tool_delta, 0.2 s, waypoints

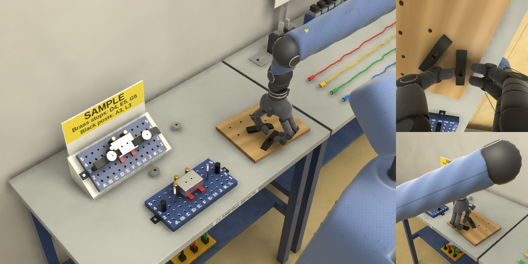R 263 1254 1277, 1 100 -2, 82 -2 -58, 30, tips 0 -27 158, 15 26 160, -15 25 160. Base. Camera 2155, 1 70 72, 100 -1 0

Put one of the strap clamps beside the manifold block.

R499500508t500500500i500500499m500500499 B500500500
